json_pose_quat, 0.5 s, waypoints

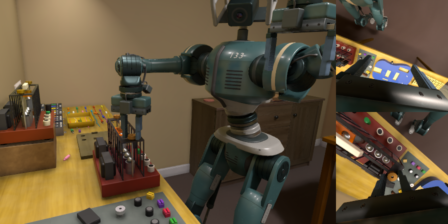R 470 -24 183, 0 0 -100, -64 77 0, 33. L 252 332 408, 0 0 -100, 0 100 0, 110. Base. Camera 767 612 437, -54 -80 -25, -83 56 2
{"right": {"position": [0.470, -0.024, 0.183], "rotation": [0.000, -0.340, 0.940, 0.001], "gripper": 0.033}, "left": {"position": [0.252, 0.332, 0.408], "rotation": [0.001, -0.001, 1.000, 0.000], "gripper": 0.110}, "base": [0.000, 0.000, 0.000]}

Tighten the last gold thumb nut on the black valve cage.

{"right": {"rotation": [0.000, -0.332, 0.943, 0.001], "gripper": 0.000}}
